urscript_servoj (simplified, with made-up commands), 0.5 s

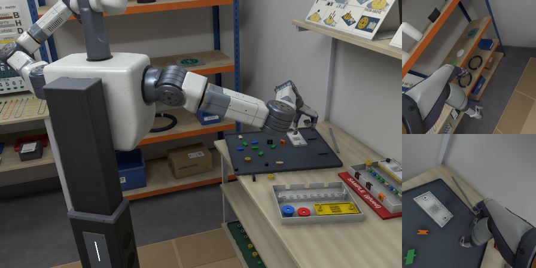R joints 23 67 -24 81 36 -69 65, 530 -627 103, 0 1 -100, 55 -84 -1, 43, tips 15 7 124, 14 87 126, 6 44 74, -10 40 66, -21 39 59. L joints 96 57 -59 103 75 -98 40, 549 295 465, 0 0 -100, -100 0 0, 96, tips 15 12 123, 21 -106 124, 4 -106 125, -13 -107 122, -28 -104 102. Torso joints 766. Base. Camera -961 -608 814, 86 25 -44, 26 -96 -6
right: servoj([0.3973, 1.1687, -0.4243, 1.4137, 0.6368, -1.1960, 1.1346])
right: rq_move(140)
right: set_thumb([0.015, 0.007, 0.124])
right: set_index([0.014, 0.087, 0.126])
right: set_middle([0.006, 0.044, 0.074])
right: set_ring([-0.010, 0.040, 0.066])
right: set_little([-0.021, 0.039, 0.059])
left: servoj([1.6711, 1.0020, -1.0235, 1.8041, 1.3103, -1.7061, 0.7053])
left: rq_move(0)
left: set_thumb([0.015, 0.012, 0.123])
left: set_index([0.021, -0.106, 0.124])
left: set_middle([0.004, -0.106, 0.125])
left: set_ring([-0.013, -0.107, 0.122])
left: set_little([-0.028, -0.104, 0.102])
set_torso([0.766])
set_base([0.000, 0.000, 0.0000])

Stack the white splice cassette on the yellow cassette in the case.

right: servoj([0.7966, 0.7555, -0.5526, 0.9046, 0.2998, -1.2781, 1.2254])
left: servoj([1.6723, 1.0023, -1.0227, 1.8058, 1.3114, -1.7076, 0.7070])
set_base([0.000, 0.000, 0.0002])
